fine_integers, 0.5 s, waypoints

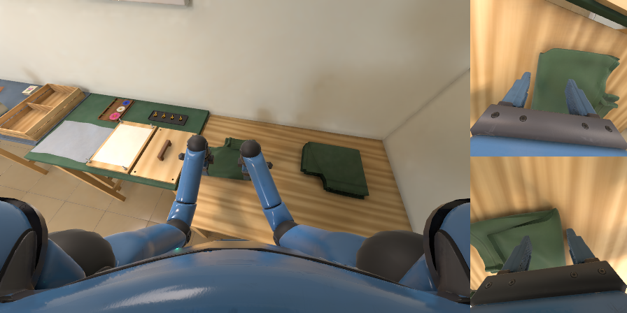R 480 -59 897, 12 -1 -99, -99 12 -12, 64. L 503 142 897, 12 -1 -99, 99 -11 12, 64. Base. Head 0 57. Camera 99 0 1624, 54 0 -84, 0 -100 0
47973,-5910,89696,-20303,22870,-1391,6392,50309,14186,89707,22766,20340,1235,6406,0,0,0,23,10010

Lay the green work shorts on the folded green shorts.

47749,-5875,89512,-20495,22880,-1167,6392,50069,14158,89587,22805,20422,1146,6406,5,-6,-1,30,10009
